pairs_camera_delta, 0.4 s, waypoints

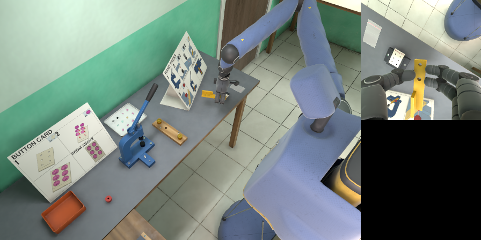R 234 -131 1559, 3 53 85, -24 83 -51, 19, tips 0 -23 159, 15 18 160, -15 18 160. Camera 1238, -3 -63 -78

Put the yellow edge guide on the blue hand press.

position x=-49 y=+65 z=-63 rotation rx=+2.4 ry=+16.9 rz=+20.0 grip=-15 thumb thumb_x=+0 thumb_y=+11 thumb_z=-6 index index_x=+0 index_y=-8 index_z=-3 middle middle_x=+0 middle_y=-8 middle_z=-5
